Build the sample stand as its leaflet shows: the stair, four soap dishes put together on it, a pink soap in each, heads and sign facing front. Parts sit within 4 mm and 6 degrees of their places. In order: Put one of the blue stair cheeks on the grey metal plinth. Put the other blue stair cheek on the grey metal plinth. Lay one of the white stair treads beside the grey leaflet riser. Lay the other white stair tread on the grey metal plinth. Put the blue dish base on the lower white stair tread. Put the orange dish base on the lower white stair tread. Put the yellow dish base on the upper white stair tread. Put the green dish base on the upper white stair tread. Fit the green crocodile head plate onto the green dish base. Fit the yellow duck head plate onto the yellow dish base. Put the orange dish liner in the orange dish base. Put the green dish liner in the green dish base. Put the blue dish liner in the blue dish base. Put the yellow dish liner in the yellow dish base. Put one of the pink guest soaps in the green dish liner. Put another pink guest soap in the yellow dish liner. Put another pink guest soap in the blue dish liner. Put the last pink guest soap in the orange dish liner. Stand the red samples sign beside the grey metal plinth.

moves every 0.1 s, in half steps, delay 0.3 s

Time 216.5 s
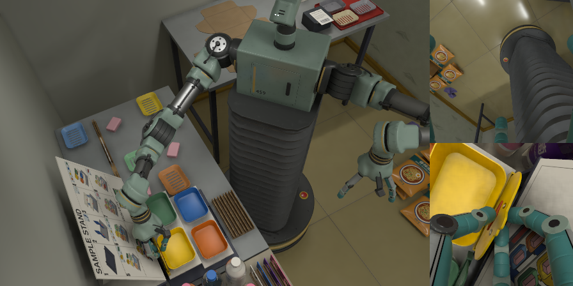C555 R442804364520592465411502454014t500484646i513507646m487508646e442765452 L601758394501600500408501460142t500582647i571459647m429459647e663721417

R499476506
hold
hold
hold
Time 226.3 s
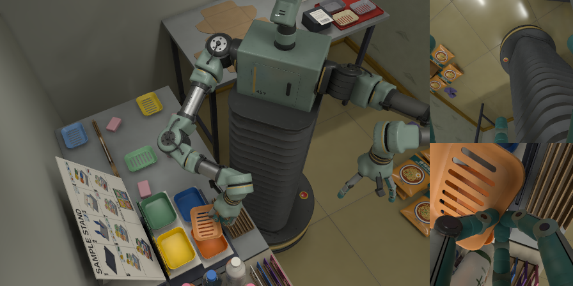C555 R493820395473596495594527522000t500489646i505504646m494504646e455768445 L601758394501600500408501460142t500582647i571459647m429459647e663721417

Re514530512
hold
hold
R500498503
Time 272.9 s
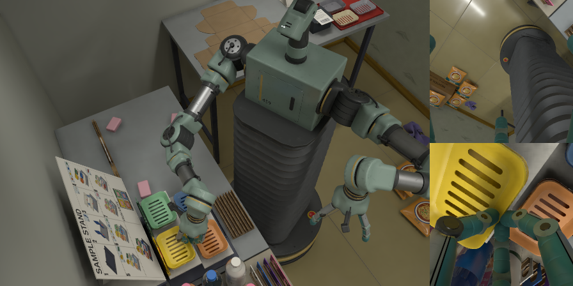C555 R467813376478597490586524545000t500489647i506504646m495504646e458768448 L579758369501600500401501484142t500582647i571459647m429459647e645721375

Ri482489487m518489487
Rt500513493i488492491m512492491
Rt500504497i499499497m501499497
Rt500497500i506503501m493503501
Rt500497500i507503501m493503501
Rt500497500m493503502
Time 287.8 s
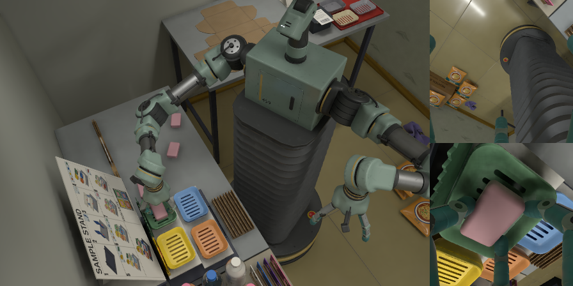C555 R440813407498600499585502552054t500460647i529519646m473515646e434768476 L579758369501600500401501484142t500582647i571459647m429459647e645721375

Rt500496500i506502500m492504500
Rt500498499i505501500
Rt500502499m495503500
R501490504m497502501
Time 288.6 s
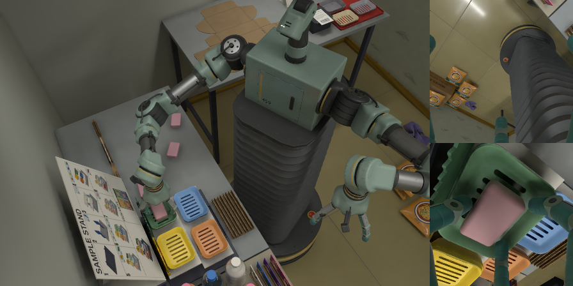C555 R440813407498600499585502552068t500457646i535521646m465521646e434767476 L579758369501600500401501484142t500582647i571459647m429459647e645721375

R504474505
hold
hold
hold
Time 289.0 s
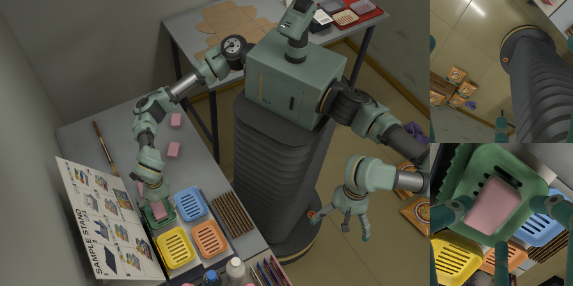C555 R440807407498600499585502552069t500457646i537521646m463521647e432762476 L579758369501600500401501484142t500582647i571459647m429459647e645721375

R500488520500502500500t500496500i504502500m496502500
R500478540502504499500t500495500i505503500
R500476570500508497500m496502500
R502484596502512496500
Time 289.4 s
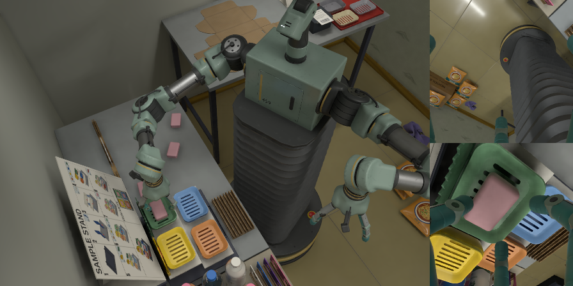C555 R441806407498600499585502552069t500457647i537521646m463521647e432762476 L579758369501600500401501484142t500582647i571459647m429459647e645721375

R504496628502516496500e463500606
R505506652502518496500e463502631
R505514669504520495500e469504651
R506522676502520493500
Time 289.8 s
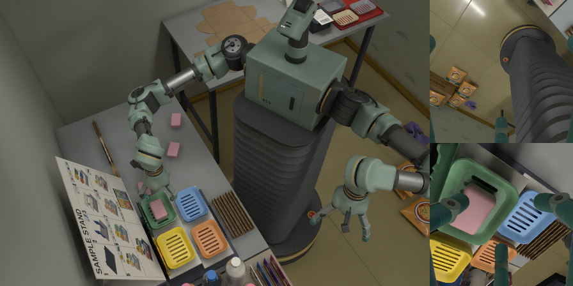C555 R441803421499600500588501547079t500453646i541524646m459523647e426759488 L579758369501600500401501484142t500582647i571459647m429459647e645721375

R505528679502522493500
R507532681502522493500
R507536681504522495500
R507538678504520495500
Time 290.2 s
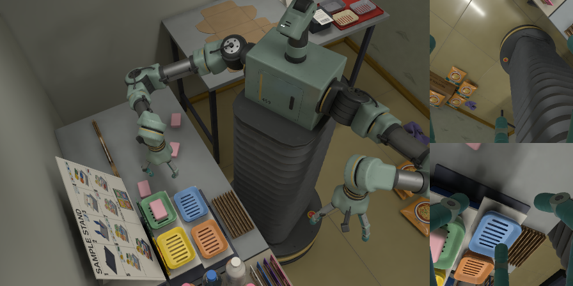C555 R441806448502600500593498537079t500453646i541524646m459524647e422760514 L579758369501600500401501484142t500582647i571459647m429459647e645721375

R506540676504520495500
R506542674502520493500
R506546674502522493500
R506550671501522494500
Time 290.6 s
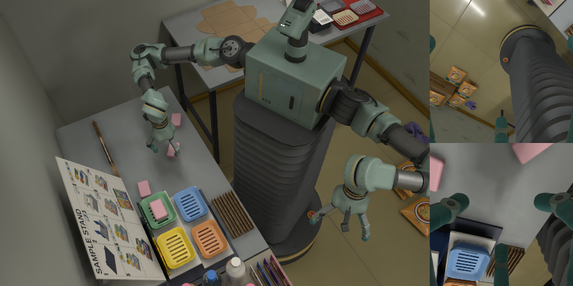C555 R442813477505600501597495525079t500453646i541524646m459524647e425755545 L579758369501600500401501484142t500582647i571459647m429459647e645721375

R505556669501520494500
R506558664499520496500
R505562652499518496500
R504562635499518496500
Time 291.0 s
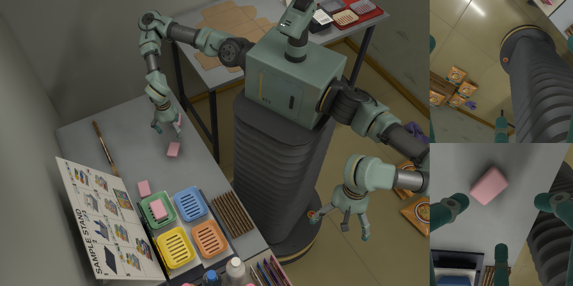C555 R443820501508600501599492515079t500453646i541524646m459524647e432741564 L579758369501600500401501484142t500582647i571459647m429459647e645721375

R505562609500516497500
R506560584500514497500
R505554556
R503544538499508498500
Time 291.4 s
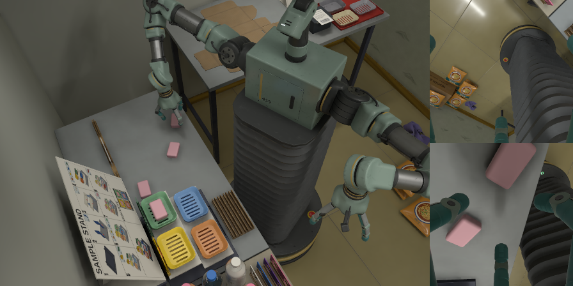C555 R444832527511599500599489504079t500453646i541524646m459524647e440721573 L579758369501600500401501484142t500582647i571459647m429459647e645721375

R502528519
hold
R502504503
hold
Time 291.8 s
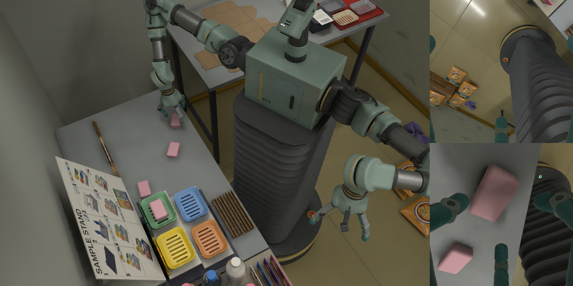C555 R444840535512599499599488499079t500453646i541524646m459524647e439722573 L579758369501600500401501484142t500582647i571459647m429459647e645721375

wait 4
R503498498
hold
hold
hold
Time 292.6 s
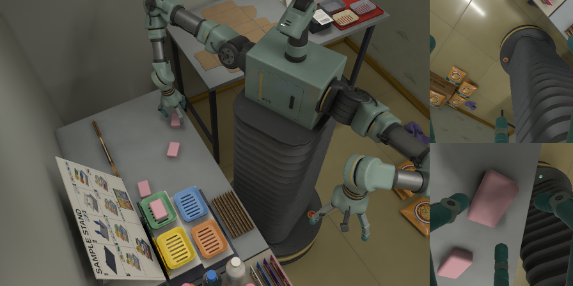C555 R444841535512599499599488498079t500453646i541524646m459524647e439723573 L579758369501600500401501484142t500582647i571459647m429459647e645721375

hold
R501510502500498500500
R501522502
R501534502503498500500
R501536502503498500500
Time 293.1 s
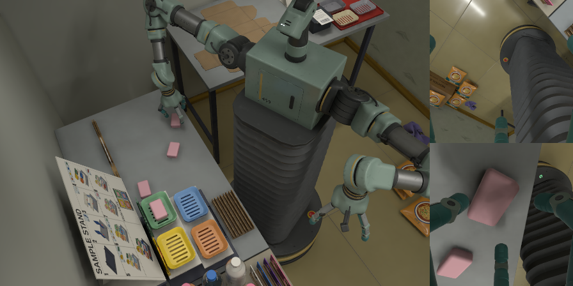C555 R444841534512599499599488498079t500453646i541524646m459524647e439723573 L579758369501600500401501484142t500582647i571459647m429459647e645721375

R501534502
R501530502
hold
hold
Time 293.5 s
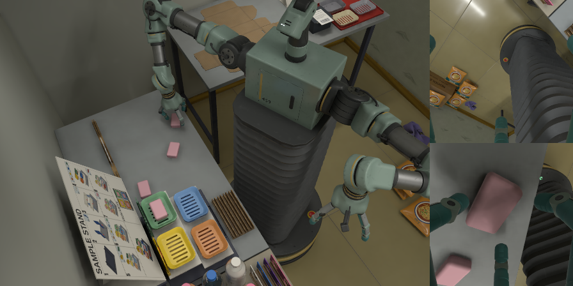C555 R444846535513599501599487499079t500453646i541524646m459524647e437729572 L579758369501600500401501484142t500582647i571459647m429459647e645721375

hold
hold
Rt500504500i496498500m504498500
Rt500505500
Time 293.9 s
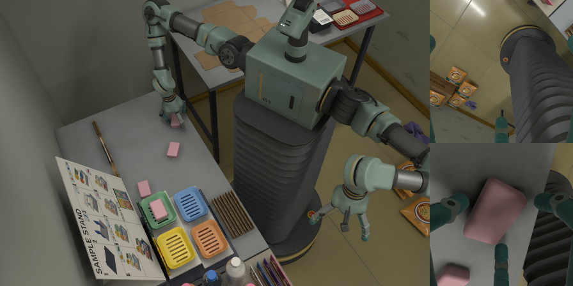C555 R444849535513599501599487499079t500453646i541524646m459524647e437731571 L579758369501600500401501484142t500582647i571459647m429459647e645721375

Rt500505500i496497500m504498500
Rt500505500i496497500m504497500
Rt500505500i496498500m504497500
Rt500505500i496498500m504497500
Rt500505500i496498500m505498500
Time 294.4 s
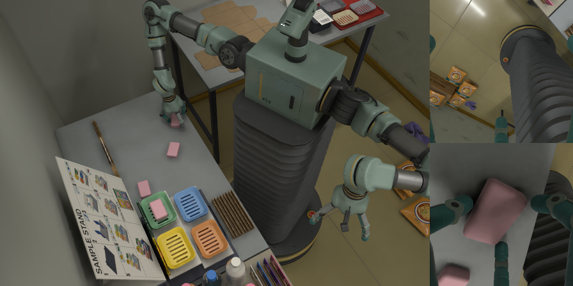C555 R444849535512599501599488499069t500458647i537521646m463521647e437731571 L579758369501600500401501484142t500582647i571459647m429459647e645721375

Rt500501500i500500501m501500500
Rt500504499i495497499m506496498
Rt500509497i489493497m511493496
R501496502t500512497i485491496m515490496
R502482499t500512497i488492497m512491497
R502464493498504501500t500514497i493494498m510489497
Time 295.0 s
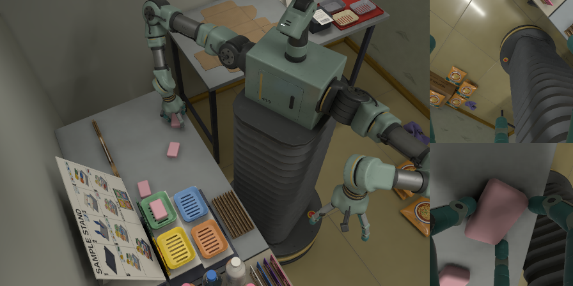C555 R444849535512599501599488499062t500461647i534520647m467520647e437731571 L579758369501600500401501484142t500582647i571459647m429459647e645721375

R502448476498514501500t500513497i497495499m508488497
R505438454500528500500i498494499m507487497
R505434424500542500500
R507432397500554500500i499494499m507485497
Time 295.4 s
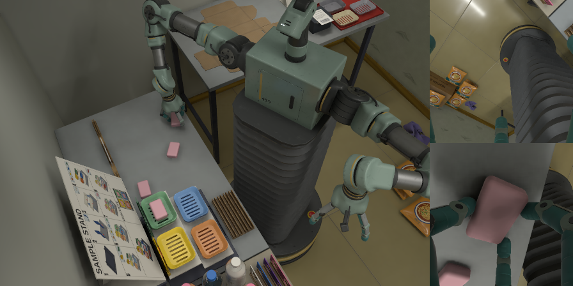C555 R444846534512599500599488499054t500461647i525517645m472520646e437728572 L579758369501600500401501484142t500582647i571459647m429459647e645721375

R509430373500562500500
R510430354500570500500
R512430343500574500500i500494499m506485496
R511432339500576500500
